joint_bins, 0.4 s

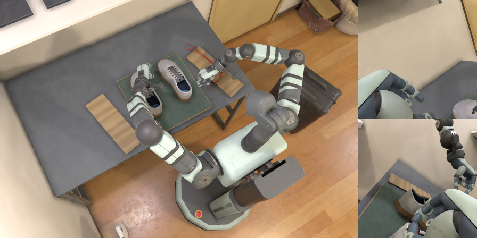R joints 96 53 92 113 43 -26 -86, 427 -57 939, -15 31 -94, 26 93 27, 0, tips 15 32 91, 16 43 92, 5 37 53, -9 36 47. L joints 146 23 6 106 -24 3 -15, 588 130 994, 18 -53 -83, -93 18 -32, 12, tips 13 -22 105, 13 -56 105, 5 -37 62, -8 -33 56. Torso joints 640. Base. Camera -35 455 2260, 26 -23 -94, -52 -85 6

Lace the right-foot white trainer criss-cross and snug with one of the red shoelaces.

112 134 137 105 99 123 161 0 128 128 128 128 128 128 128 128 128 128 128 128 112 140 141 120 119 141 149 12 128 124 127 128 133 127 128 128 127 128 128 127 128 128 128 128
